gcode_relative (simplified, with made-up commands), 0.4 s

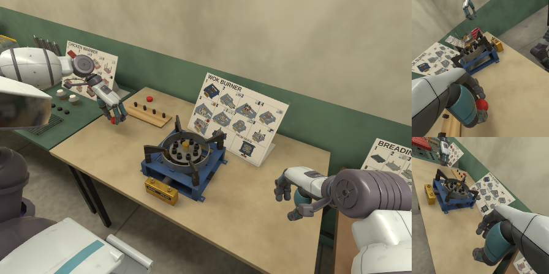R 504 -428 242, -1 -1 -100, 82 58 -1, 36, tips 21 30 153, 34 86 154, 9 87 154. L 654 376 102, 1 1 -100, -13 99 1, 28, tips 21 -33 153, 34 -80 154, 9 -82 154. Base. Camera 102 -351 768, 67 30 -68, 46 -88 6

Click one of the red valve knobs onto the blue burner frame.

T1 G91 G1 X0.0 Y0.0 Z0.0 A0.0 B0.0 C0.0 S36.2
T2 G91 G1 X-64.7 Y-62.2 Z20.6 A0.1 B-0.1 C-7.4 S13.1
T2 M100 (thumb) 1.0 -1.0 -1.0
